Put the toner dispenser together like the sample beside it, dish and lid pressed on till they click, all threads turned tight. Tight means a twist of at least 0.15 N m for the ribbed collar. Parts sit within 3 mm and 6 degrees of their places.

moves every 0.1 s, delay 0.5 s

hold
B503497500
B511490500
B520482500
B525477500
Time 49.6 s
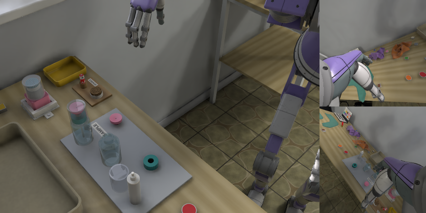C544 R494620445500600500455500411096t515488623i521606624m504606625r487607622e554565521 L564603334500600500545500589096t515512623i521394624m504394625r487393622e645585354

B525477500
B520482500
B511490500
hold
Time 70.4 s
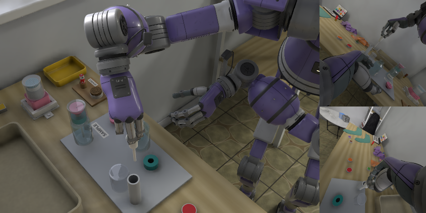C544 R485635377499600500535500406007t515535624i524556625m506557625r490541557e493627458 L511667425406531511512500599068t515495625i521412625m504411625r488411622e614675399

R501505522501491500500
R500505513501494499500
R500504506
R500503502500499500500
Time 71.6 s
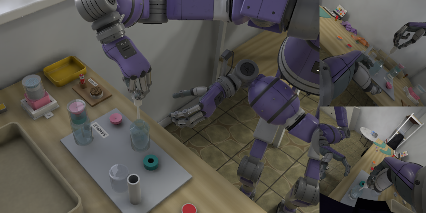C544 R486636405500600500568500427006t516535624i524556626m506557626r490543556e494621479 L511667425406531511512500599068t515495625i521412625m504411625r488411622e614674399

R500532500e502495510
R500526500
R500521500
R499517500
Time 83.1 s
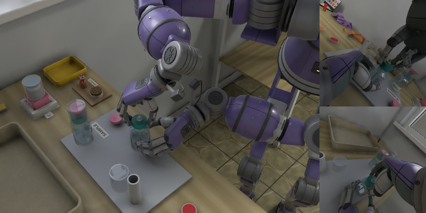C544 R486662405501600500401501510037t515520624i523572625m506573625r490543555e493613476 L488677405406531512512500599047t515486624i521425625m504424625r487427622e605667397

R500499500499449500500r500499504
R500499500499452499500e513497526
R499499500499455499500
R499499499499456500500
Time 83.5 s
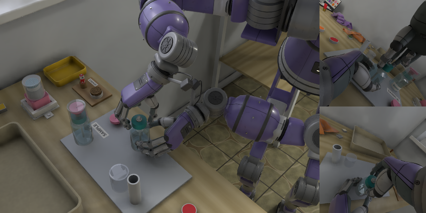C544 R486662405500600501409501458045t515517624i524577625m506577625r490541562e498611490 L488677405406531512513500599047t515486624i520425625m504424625r487427622e605667397

R499499500499457500500
R499499500500455500500
R499500500500453500500
R500500500500451500500
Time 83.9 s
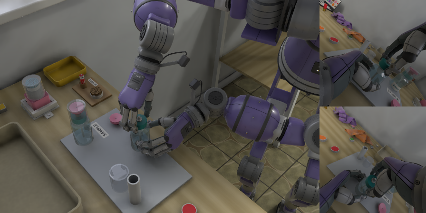C544 R486662405500600501459501409045t515517624i523577625m506576625r490540566e503609501 L488677405406531512513500599047t515486624i520425625m504424625r488427622e605667397

R500500500499450499500
R501500499500450499500
R501500499500450500500e486505457
R500500500500449501500
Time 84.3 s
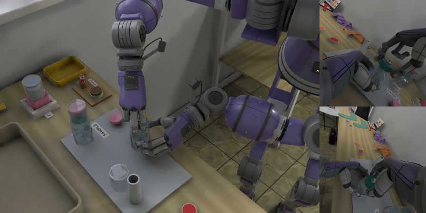C544 R486662405499600501523501403045t515517624i523577625m506576625r490540566e501610497 L488677405406531512512500599047t515486624i520425625m504424625r488427622e605667397

R499500500500449501500e492502455
R500501500501449501500
R500500500501448501500
R500500500501451501500e500499465
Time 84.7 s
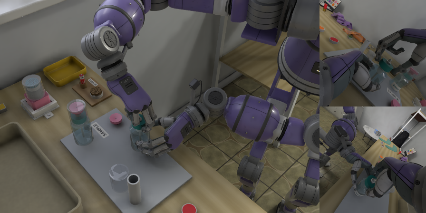C544 R486662405500600500583500444045t515517624i523577625m506576625r490540566e494612482 L487677405406531512512500599047t515486624i520425625m504424625r488427622e605667398

R500500500501454501500e501492471
R500500500501456501500e502480477
R499500500501454501500e502473479
R499500500500453501500t500502500i500498500m500498500e503475484 Le499500498
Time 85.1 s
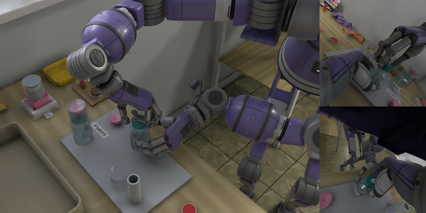C544 R486662405500600499599500516045t515517624i523577625m506576625r490540566e492613463 L487677405406531512512500599047t515486624i520425625m504424625r488427622e605667398

R500500501500457500500t500505500i500495500m500496500e503482490 Lt500464491i500519496
R500500501500465500500m501496500
R500501500500479500500t500504500i500495500m501496500e501494498 Le500500500
R500501500500492500500t500504500i500495500m500496500
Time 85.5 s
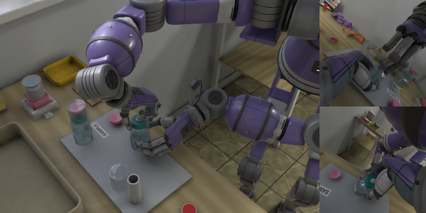C544 R486662405500600499567501575045t515517624i523577625m506576625r490540566e492606452 L487677405406531512512500599047t515486624i520425625m504424625r488427622e605667398

Rt500499500i501500500m499500500
Rt501511498i500495499m500495499r500500499
R500500500500502500500t502524493i499490497m500490496r500500497
R500500500500513500500t503533488i498484495m500484494
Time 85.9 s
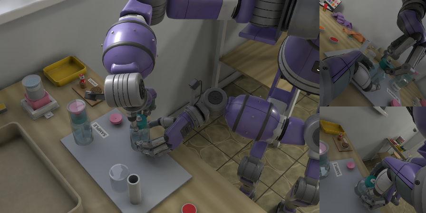C544 R486662405500600499521501598036t515521624i523572625m507572625r490540566e493601450 L487677405406531512512500599047t515486624i521425625m504424625r488427622e605666397

R500500500500526500500t503531489r500500497
R500500500500538500500t503532489i498483496m499483494r500500497
R500500500500546500500t503531489e499503508
R500500500500550500500r500500497
R500500500500551500500
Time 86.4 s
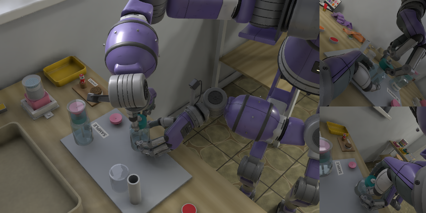C544 R486662405500600499523501597032t515524624i524570625m506571625r490540564e493601450 L487677405406531512512500599047t514486624i521425625m504424625r488427622e605667397

R500500500500551500500i497484495r500501497
R500500500500551500500e499504535 Le500501500
R500500500500551500500
R500500500499551500500r500501498
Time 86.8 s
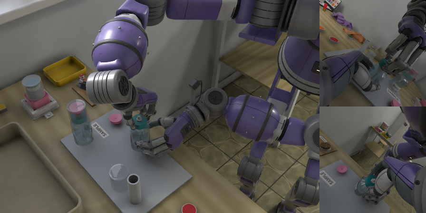C544 R486662405499600499573501568031t515524624i525569625m506571625r490540561e492602454 L488677405406531512513499599047t514486624i521425625m504424625r488427622e605666397

R500500500499550500500
R500500500500549499500
R500500500500550499500
R499500500499552500500
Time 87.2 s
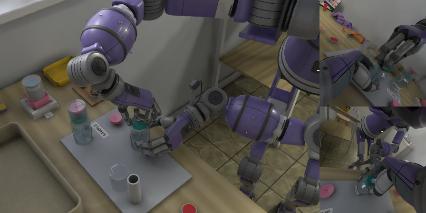C544 R486662405499600500600501499031t515524624i524569625m506571625r490541557e492605468 L488677405406531512513499599047t515486624i521425625m504424625r488427622e605667397

R500501500499550500500e517515536
R500501500500550500500
R500500499500550500500
R500500499499547500500e509506514
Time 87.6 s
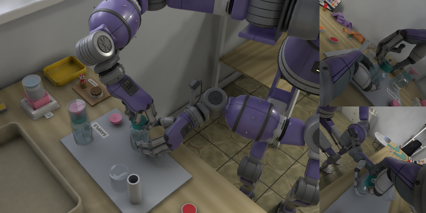C544 R486662405499600501572501431031t515524624i524569625m506570625r490542556e497610488 L487677405406531512513499599047t515486624i521425625m504424625r488427622e605667397

R500501500499547500500
R499501500500548500500
R499501499500549500500
R499500499500550500500
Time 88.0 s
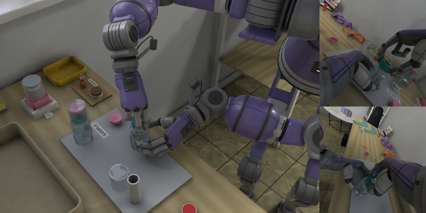C544 R486662405499600501507501400031t515524624i524569625m506570625r490542556e503615500 L487677405406531512513500599047t514486624i521425625m504424625r488427622e605667397

R499500500500551500500
R499501499500552500500t504531489m500485494r499501500
R499500499501547501500t502515496i499493498m500492498r500501500
R499500500501541501500t500499500i500501500m500500501r500499500e489486457 Lt502464490r500506498e500500499
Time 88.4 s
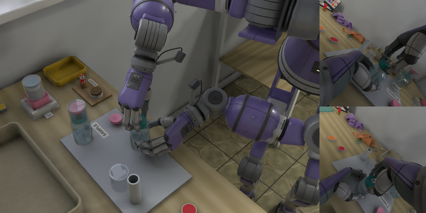C544 R486662405500600501441501419031t515524624i524569625m506570625r490542556e502614499 L487677405406531512513500599047t514486624i521425625m504424625r488427622e605667397

R499500500501526500500m500501500r501499500
R499500500501511500500t500499500i500502500m500502500
R500501501t501499500i500502500m500502499
Rt501498500i500503500m500503500
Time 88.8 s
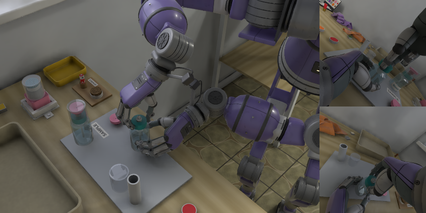C544 R486662405501600499402501480031t515524624i524569625m506571625r490543556e495609482 L487677405406531512512500599047t514486624i521425625m504424625r488427622e605667397

R500500500501491500500t501495500i500504500m500505500r500499504
R500500500500478500500t500496500i500504500m500503500r499499505
R500500500500465499500t500498500r499499505
R500500501500455499500r500499506
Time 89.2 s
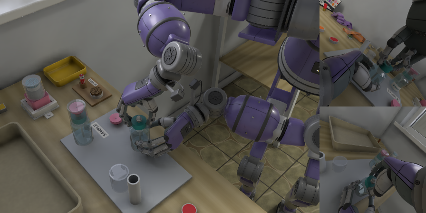C544 R486662405500600500401500512036t514521624i524571625m506573625r491542556e493607475 L487677405406531512513500599047t515486624i521425625m504424625r488427621e605667397

R500500500500452500500r500499505
R500500500499450500500r500500504
R500500500499449500500e517514531
R499500501499450500500
